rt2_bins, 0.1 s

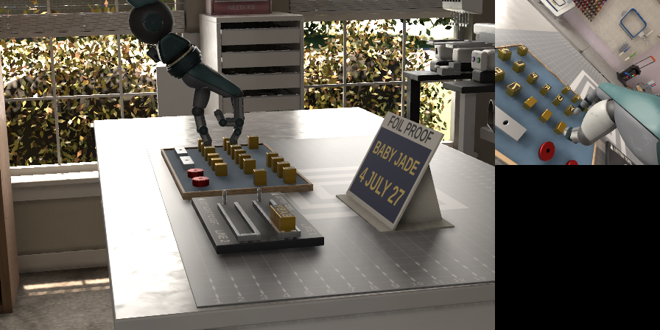R 77 -580 80, 0 0 -100, 0 -100 0, 18, tips 15 24 124, 15 70 125, 6 44 74. Base. Camera -1348 -364 348, 96 -18 -22, -19 -98 -2

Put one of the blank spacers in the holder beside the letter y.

0 128 128 125 128 128 128 208 128 128 128 128 128 128 128 128 128 128 128 128
